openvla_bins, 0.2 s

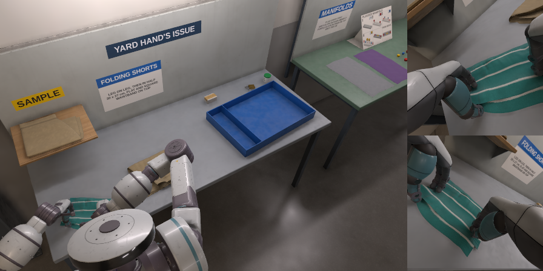R -510 429 1616, -6 66 75, -24 -74 63, 0, tips 21 52 154, 30 64 156, 6 61 154. L -695 430 1606, 0 73 68, 22 66 -72, 55, tips 21 -20 153, 30 -96 155, 6 -95 155. Base. Camera 2328, 2 -68 -73

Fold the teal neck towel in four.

126 128 129 128 126 125 0 130 146 118 127 116 122 129 122 125 127 130 127 127 126 125 118 128 128 128 128 128 128 128 129 127 128 128 128
